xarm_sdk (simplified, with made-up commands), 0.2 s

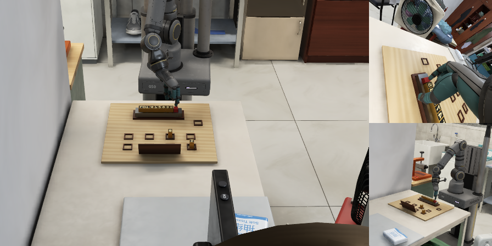R 387 43 65, 0 1 -100, 77 64 0, 27, tips 13 12 105, 13 66 105, 5 37 62. Camera 1970 111 1000, -84 -1 -55, -3 100 3
arm.set_servo_cartesian([387.3, 43.3, 64.6, 179.8, -0.3, 129.4])
arm.set_gripper_position(284)
arm.move_thumb(13.0, 12.2, 104.6)
arm.move_index(12.7, 66.4, 105.2)
arm.move_middle(4.7, 37.0, 62.4)

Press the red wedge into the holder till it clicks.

arm.set_servo_cartesian([387.0, 43.1, 68.8, 179.8, -0.3, 129.2])
arm.set_gripper_position(281)
arm.move_thumb(13.1, 13.1, 104.6)
arm.move_index(12.5, 66.4, 105.3)
arm.move_middle(4.7, 37.1, 61.9)
